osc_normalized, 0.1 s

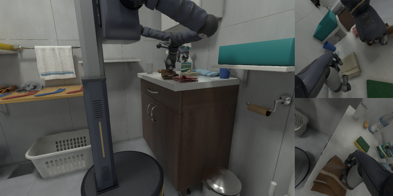R 406 87 897, -6 -22 -97, 26 94 -23, 0, tips 17 37 105, 19 57 107, 7 45 62, -10 43 56, -22 42 51. L 579 168 962, 11 0 -99, -8 100 0, 24, tips 17 -20 106, 16 -75 108, 6 -43 74, -10 -40 66, -22 -39 59. Base. Camera -162 -812 1000, 38 89 -26, 91 -41 -3

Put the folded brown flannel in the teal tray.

[-0.002, -0.013, 0.030, 0.000, 0.000, 0.000, 1.00, 0.000, 0.000, 0.000, 0.000, 0.000, 0.000, 0.000, 0.000, 0.000, 0.000, 0.000, 0.000, 0.000, 0.000, 0.000, 0.000, 0.000, 0.000, 0.000, 0.000, 0.000, 0.48, 0.000, 0.000, 0.000, 0.000, 0.000, 0.000, 0.000, 0.000, 0.000, 0.000, 0.000, 0.000, 0.000, 0.000, 0.000, 0.000, 0.000, 0.000]
